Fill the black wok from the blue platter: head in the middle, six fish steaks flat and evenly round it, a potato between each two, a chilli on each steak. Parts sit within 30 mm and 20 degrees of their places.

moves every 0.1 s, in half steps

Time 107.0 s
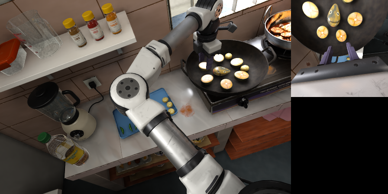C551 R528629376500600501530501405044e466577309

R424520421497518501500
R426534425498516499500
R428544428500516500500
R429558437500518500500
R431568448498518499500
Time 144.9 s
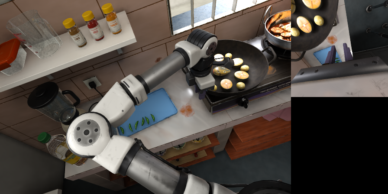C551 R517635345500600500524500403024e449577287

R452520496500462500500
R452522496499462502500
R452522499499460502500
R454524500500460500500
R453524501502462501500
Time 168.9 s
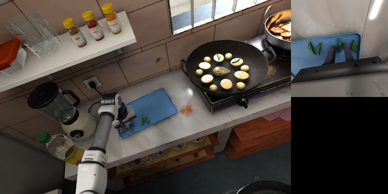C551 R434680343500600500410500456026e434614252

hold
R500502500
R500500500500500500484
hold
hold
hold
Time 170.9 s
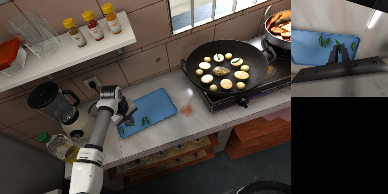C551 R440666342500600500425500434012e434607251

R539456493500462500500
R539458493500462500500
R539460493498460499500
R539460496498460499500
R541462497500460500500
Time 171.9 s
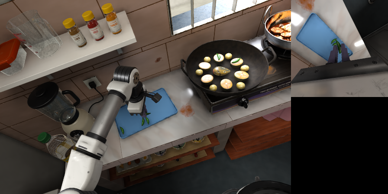C551 R462645339500600500488500401012e434596253

R543466501498462499500
R544468503500462500500
R544470506500460500500
R544472506500460500500
R543472508500460500500
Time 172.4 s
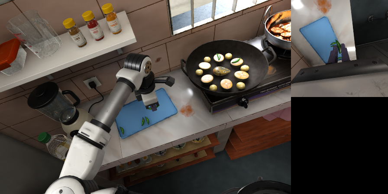C551 R473637340500600500524500403012e436589258

R545472509500462500500
R546474510500462500500
R545476512500460500500
R546476515500460500500
R546478517500462500500
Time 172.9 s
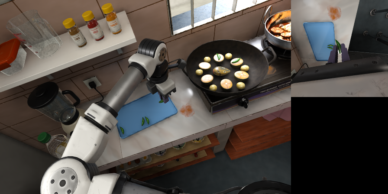C551 R486631344500600500557500418012e439581265

R546480517500462500500
R545482519500460500500
R546482522501460498500
R545486523501460498500
R543488525500462500500
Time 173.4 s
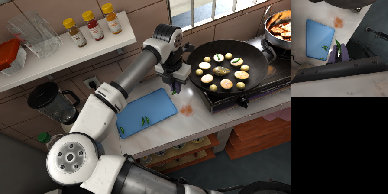C551 R498626349500600500582500443012e444574274

R544490528499462502500e520500548
R544492531500460500500e521512554
R543496532500460500500
R539496534500462500500
R539498534500462500500e528494544
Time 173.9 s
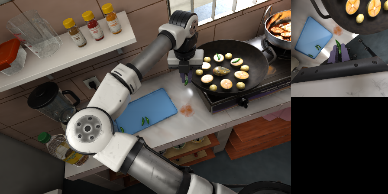C551 R509624358500600499597500476012e451572287

R540500537500460500500e524516550
R538504541502460501500e526516550
R535506541502462501500
R532508542500462500500
R534510543500460500500
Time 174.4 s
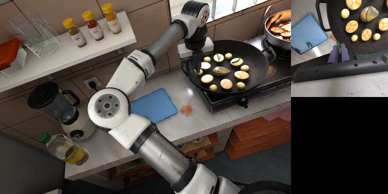C551 R519626368500600499599500512012e459574299

R533512544500460500500
R530514545502462501500
R527516545502462501500
R527518545502462501500
R526518547500462500500
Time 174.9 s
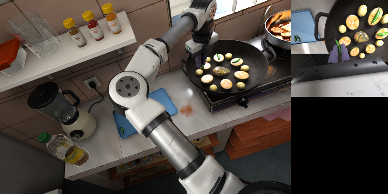C551 R527630380500600500589500546012e469574309

R523520548500460500500
R521524546500460500500
R521528546502462501500
R521530546502462501500
R518530544502462501500
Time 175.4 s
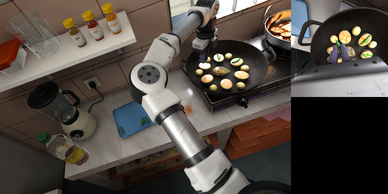C551 R533637393500600499566501575012e479577318

R514530536502468501500
R510526524501476498500
R506516512501486498500
hold
hold
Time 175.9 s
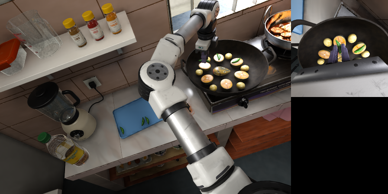C551 R535641397500600500554500584012e484580322

R500500500
R500502500e499492502
R500514500
R500526500
R500532500
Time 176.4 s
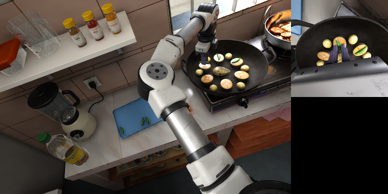C551 R535645397500600500554500584012e484580322

R500524500
R501516498
R500510500500500500512
R500506500
hold
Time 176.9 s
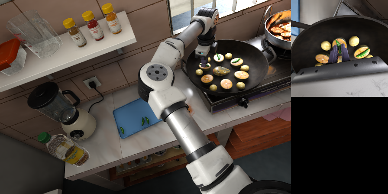C551 R535648397500600500554500584014e483582323

hold
hold
hold
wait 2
R498486499
R496472492500500500504
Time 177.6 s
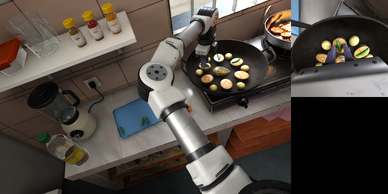C551 R535646397500600500554500584024e483582322

R488460468500504500500
R478454441500508500500
R462454421500512500500
R455458411499514502500e425478436
R444468408499514502500e418498432
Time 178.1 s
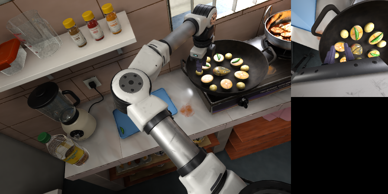C551 R526635379499600501562500579028e470574311

R438478411498512499500e420502426
R430488415498512499500
R425498419498514499500
R417508426498514499500
R413516433498512499500
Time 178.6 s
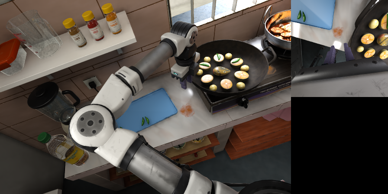C551 R506634358500600500570500571028e451574289

R410526440499512502500
R407532448499514502500
R405538459498514499500
R403542465498512499500
R402546474500512500500
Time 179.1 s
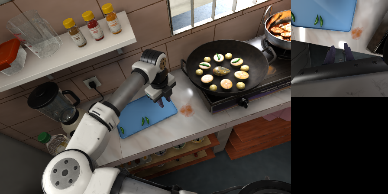C551 R481644346500600500578500562028e439580267

R403546479500512500500e478538444
R402548484500512500500e482540451
R401548488500512500500
R401548492501512503500
R400548497501512503500
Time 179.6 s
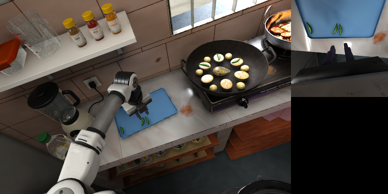C551 R454657343500600500585500553028e435589255

R401548500500512500500
R402546501500510500500
R408542502500508500500
R420536503502508501500
R442528504502506501500
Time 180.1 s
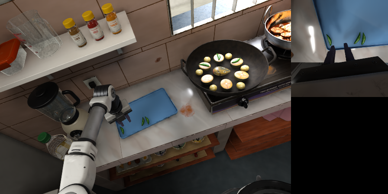C551 R431668344500600500589500545028e434597253

R463520501499504502500
R483512500
hold
R500500500502500501500
hold
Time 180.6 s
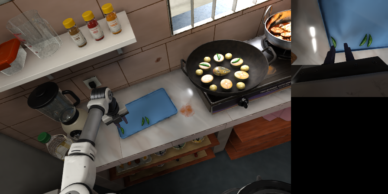C551 R427670344500600500590500544028e434599254

R499502502
R498516503500492500500
R497530505500484500500
R495536504500486500500
R498532503
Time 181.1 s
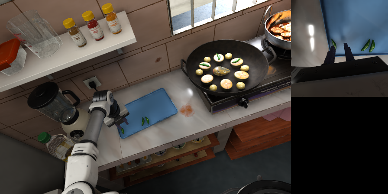C551 R426676344500600500586500551028e434601255

R499518502
R500506500
hold
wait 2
R500502500
hold
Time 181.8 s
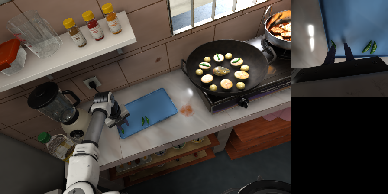C551 R426678344500600500586500551028e434603255

R500504500
R500504500
R500504500
R500504500
R500504500
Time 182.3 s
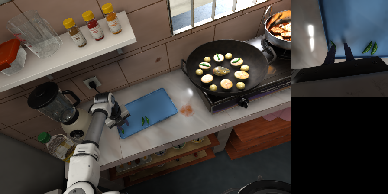C551 R426679345500600500586500551028e434603256

hold
R500502500
R500504500
R500504500
R500500500
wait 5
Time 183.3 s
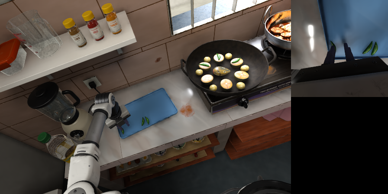C551 R426679345500600500586500551028e434603256

R500502500501500498500
hold
R506502502
R513502506
R516502509
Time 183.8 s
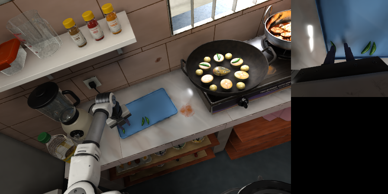C551 R428679345500600500586500551028e434604256

R515500510
R510490507
R502476501
R492464494500508500500
R487462491500518500500
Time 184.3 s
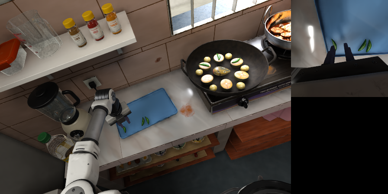C551 R428674346500600500588500548028e434601256

R485470490501520498500
R485480490500516500500
R491490496500510500500
hold
R500500500
hold
R500502500
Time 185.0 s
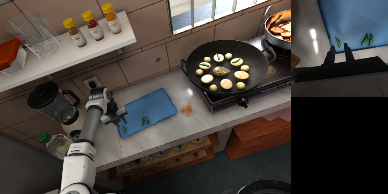C551 R426670344501600500592499539028e434599254

R497516498500510500500
R496532495500520500500
R496542495500516500500
R498544496
R500536500
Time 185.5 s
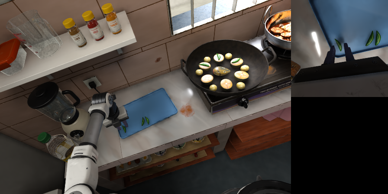C551 R425678343501600500596499530028e434603254

R500522500
R500508500
R500502500
R500500500500500500482
hold
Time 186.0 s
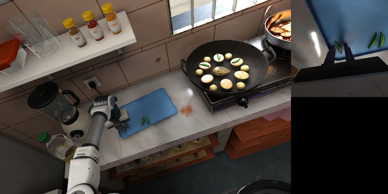C551 R425681343500600500596499530028e434604254

hold
hold
hold
hold
hold
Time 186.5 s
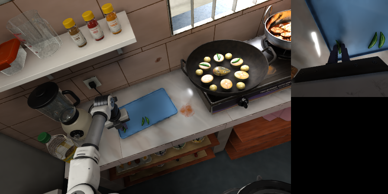C551 R425681343501600500596499530012e434604254

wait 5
R502500501
hold
hold
hold
R500500500499500502500
hold
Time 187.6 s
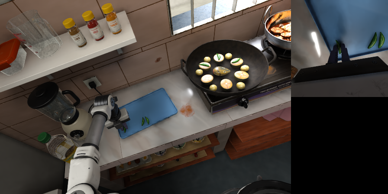C551 R426681343500600500596500530012e434604255

hold
R498500499
hold
hold
hold
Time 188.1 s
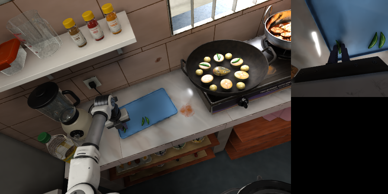C551 R425681343500600500596500530012e434604255

R500486500
R504472501500498500500
R524456500500488500500
R549446500500478500500
R569442502500470500500
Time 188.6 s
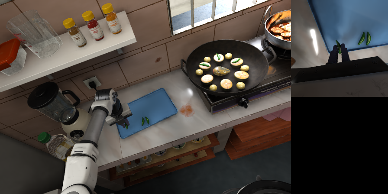C551 R432671343500600500592500540012e434599254

R584446502500464500500
R591450502500462500500
R592450500498462499500
R591450502498462499500
R593452503498462499500e506472519
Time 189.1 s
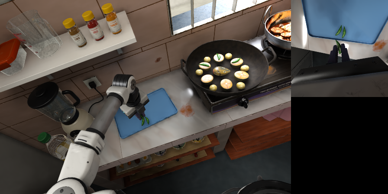C551 R456657344500600500573500569012e435589255

R593454506500462500500e507474525
R592454508500462500500
R594454509500462500500
R592454510498460499500
R593456513498460499500
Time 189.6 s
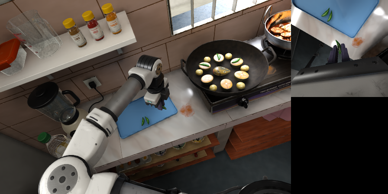C551 R481645346500600500544500590012e439580264

R592456515500462500500
R593458520500462500500
R592462525501462498500e529488566
R592466532501462498500e529506574
R590472538500462500500e539496578
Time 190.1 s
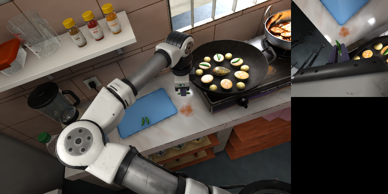C551 R506635352500600500511500599012e446574281

R589478547500462500500
R588486556500462500500
R581500566500462500500
R572514572500462500500
R556528570500464500500
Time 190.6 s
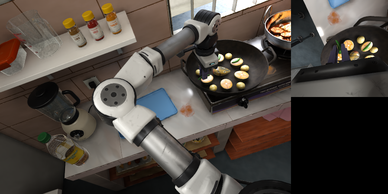C551 R528634368500600499476501597012e462571302

R542536563501470498500
R527536543503478499500
R515530525502484501500
R505518511
hold
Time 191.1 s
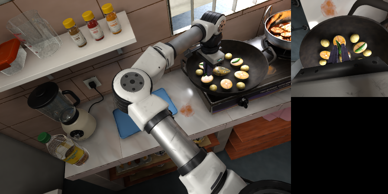C551 R533641376500600500461500592012e470574311

hold
hold
R500512500
R500526500
R500532500
